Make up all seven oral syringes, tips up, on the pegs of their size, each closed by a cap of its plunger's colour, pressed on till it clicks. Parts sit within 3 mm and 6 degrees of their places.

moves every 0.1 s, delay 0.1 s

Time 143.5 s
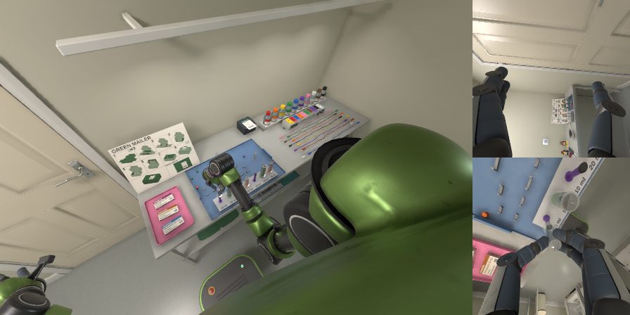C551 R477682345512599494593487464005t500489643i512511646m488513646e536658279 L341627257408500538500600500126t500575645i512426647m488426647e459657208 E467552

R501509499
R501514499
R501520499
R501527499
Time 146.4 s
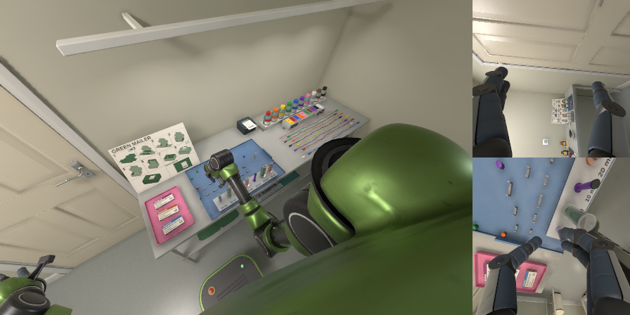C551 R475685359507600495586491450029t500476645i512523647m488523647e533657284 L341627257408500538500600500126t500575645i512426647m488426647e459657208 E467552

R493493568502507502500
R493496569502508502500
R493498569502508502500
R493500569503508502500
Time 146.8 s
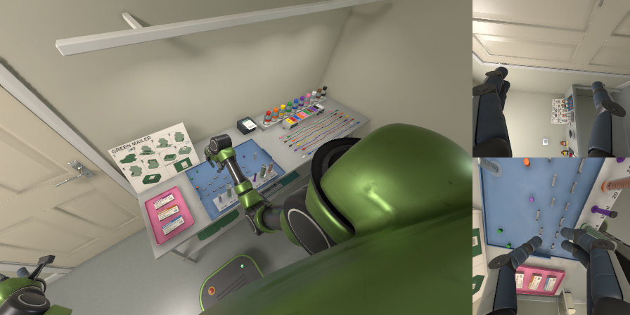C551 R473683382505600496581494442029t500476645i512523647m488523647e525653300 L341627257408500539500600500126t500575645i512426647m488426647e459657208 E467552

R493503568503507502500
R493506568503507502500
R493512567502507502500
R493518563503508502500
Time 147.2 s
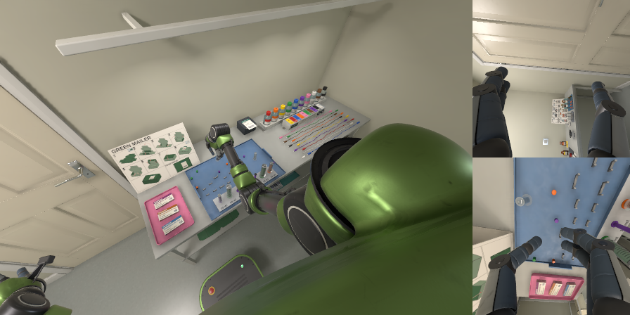C551 R470684405503600497576496435029t500476645i512523647m488523647e520645316 L341627257408500539500600500126t500575645i512426647m488426647e459657208 E467552

R494525550503508502500
R497530535503508502500
R499526519
R500519507
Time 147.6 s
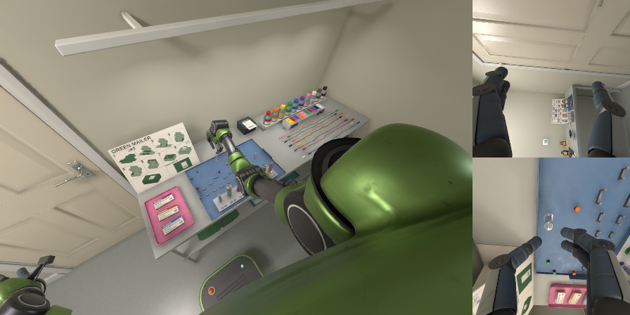C551 R468692421501600499570499429029t500476645i512523647m488523647e516635329 L341627257408500539500600500126t500575645i512426647m488426647e459657208 E467552

R500511501
hold
R500502499
hold
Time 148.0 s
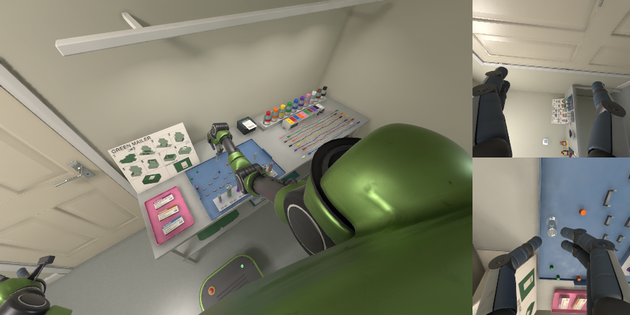C551 R468696422500600500569500428029t500476645i512523647m488523647e515633331 L341627257408500538500600500126t500575645i512426647m488426647e459657208 E467552

hold
hold
R500502499
R499506499
R499512499
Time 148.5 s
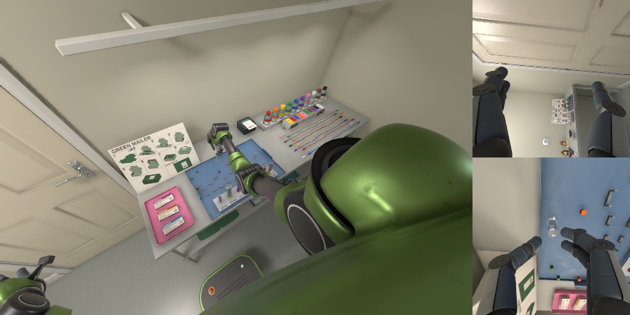C551 R468697422500600500569500428029t500476645i512523647m488523647e515633331 L341627257408500538500600500126t500575645i512426647m488426647e459657208 E467552

R499516499
R500520499
R500519499
R501515499
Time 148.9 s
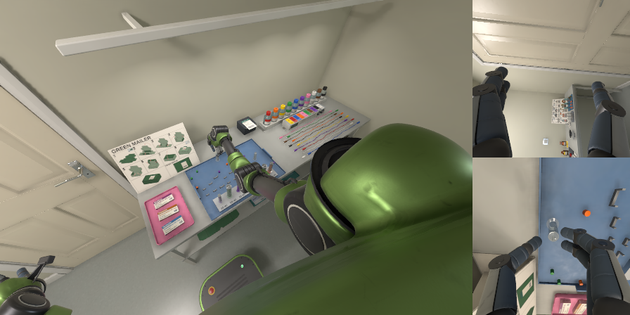C551 R467702422500600500569500428029t500476645i512523647m488523647e514632332 L341627257408500538500600500126t500575645i512426647m488426647e459657208 E467552

R501510499
R501505499
hold
hold
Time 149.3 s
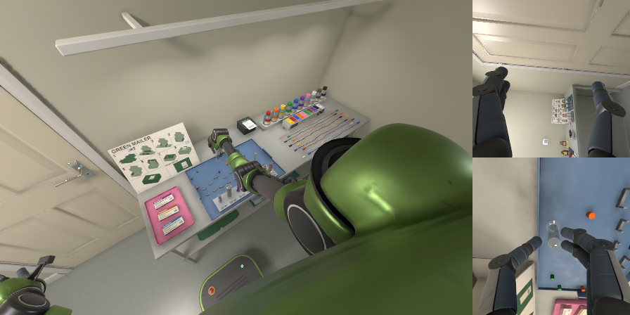C551 R467706422500600500569500428029t500476645i512523647m488523647e514631332 L341627257408500538500600500126t500575645i512426647m488426647e459657208 E467552

hold
Rt500504500i500496500m500495500
Ri500495500m500494500
Rt500504500i500495500m500494499
Rt500504500i500495500m500494499
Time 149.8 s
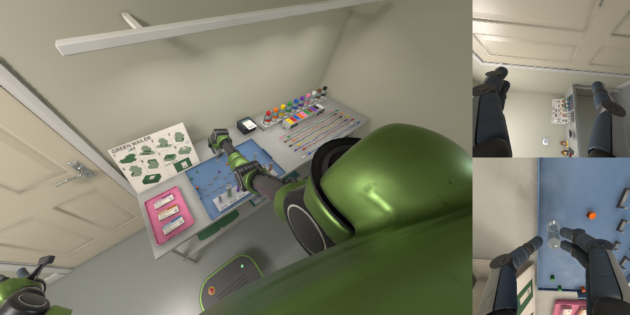C551 R467706422500600500569500428024t500479645i512520647m488520647e514631332 L341627257408500538500600500126t500575645i512426647m488426647e459657208 E467552

Rt500504500i500495500m500494500
Rt500504500i500495500
Rt500504500i500495500m500495500
Rt500504500i500495500
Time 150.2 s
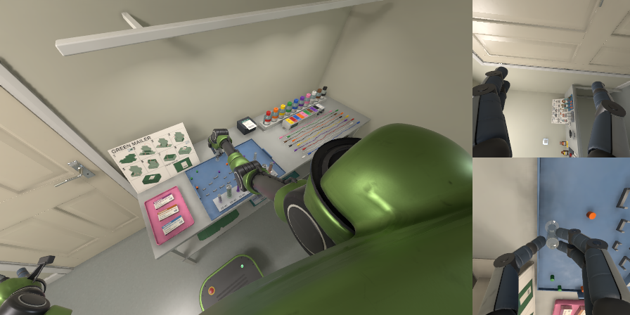C551 R467706423500600500569500428013t500483645i512515647m488513647e514631332 L341627257408500538500600500126t500575645i512426647m488426647e459657208 E467552

Rt500505498i500496498m500495498
Rt500516492i500487494m500487494
Rt500526484i500480489m500479489
Rt500527483i500478488m500477488
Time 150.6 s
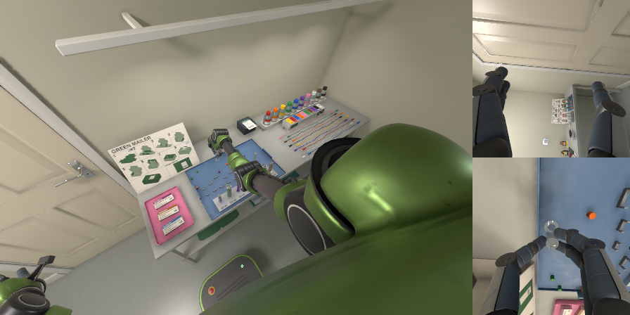C551 R467706422500600500569500428008t500486645i512512646m488511646e514631332 L341627257408500538500600500126t500575645i512426647m488426647e459657208 E467552

R501498499t500525486i500477489
R501494499t500523488i500475488
R501488498499499499500t500522488i500475487
R501476497
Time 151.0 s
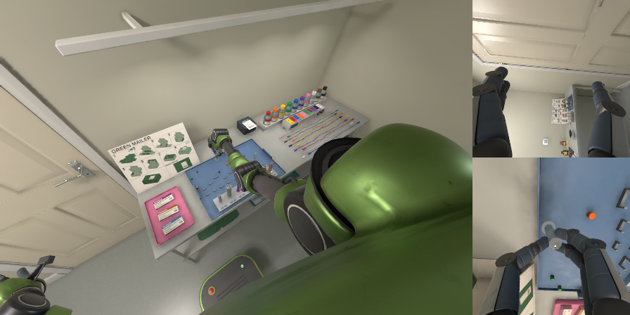C551 R468706422500600500569500428005t500489642i512513646m488510646e514631332 L341627257408500538500600500126t500575645i512426647m488426647e459657208 E467552

R503465494499498499500
R508454486499498499500
R514448476
R522450464498499499500
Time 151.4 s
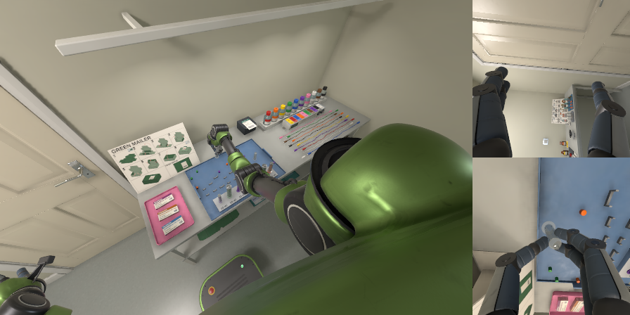C551 R468696421501600499571499429005t500489642i512513646m488510646e515634330 L341627257408500538500600500126t500575645i512426647m488426647e459657208 E467552

R527457454498499498500
R532469446498498498500
R534479441
R536488439498498499500
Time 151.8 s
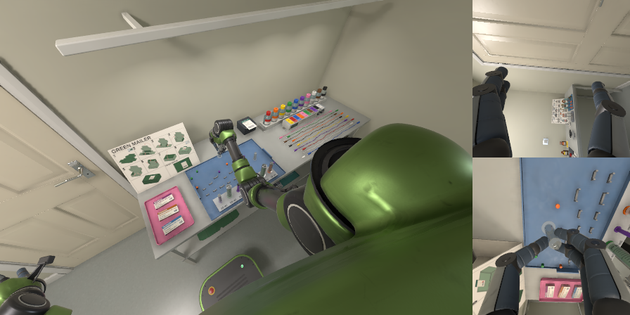C551 R476682408503600498572497430005t500489642i512513646m488510646e521643319 L341627257408500538500600500126t500575645i512426647m488426647e459657208 E467552

R536494438498498499500
R536498438498498498500t500522489i500474487
R536500438498498498500
R536500438
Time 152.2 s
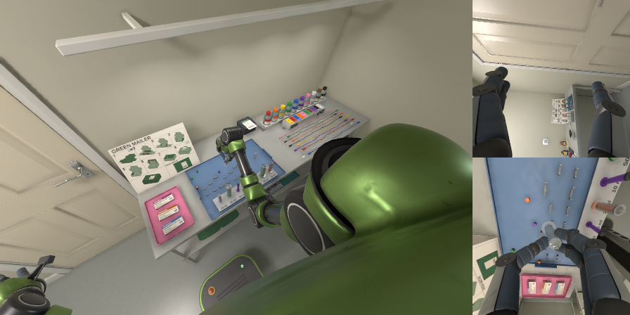C551 R487679388504600497573496432005t500489642i512513646m488510646e529652303 L341627257408500538500600500126t500575645i512426647m488426647e459657208 E467552

R536500439497499498500
R532501445
R527502455498498498500
R517504470
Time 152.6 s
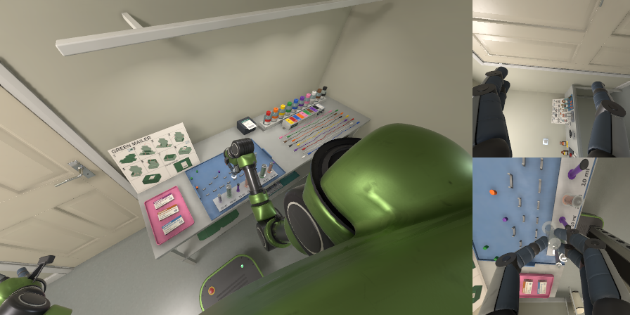C551 R499679369505600496574493433005t500489643i512513646m488509646e536657286 L341627257408500538500600500126t500575645i512426647m488426647e459657208 E467552

R509505484
R504504494499500500500
R502503498
hold
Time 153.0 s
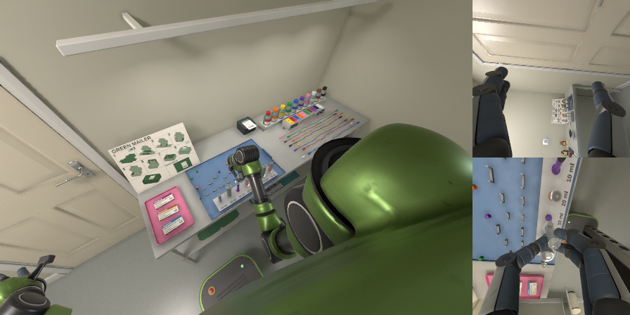C551 R503680362507600495575492434005t500489643i512513646m488509646e539658279 L341627257408500538500600500126t500575645i512426647m488426647e458657209 E467552

R501501499
hold
hold
hold
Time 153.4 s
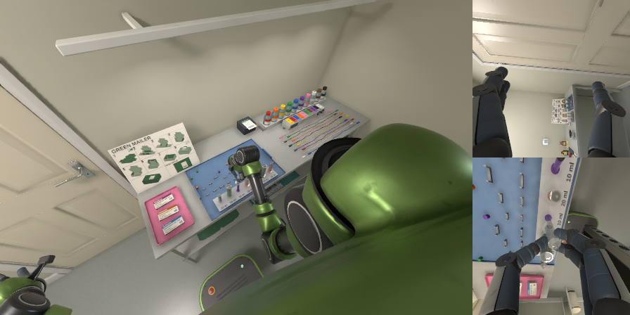C551 R503681361506600494575491434005t500489643i512513646m488509646e539658278 L341627257408500538500600500126t500575645i512426647m488426647e459657208 E467552

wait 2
R499501499499500497500t500522489i500474486
R499502498498500495500
R499504498498500495500
R500505498
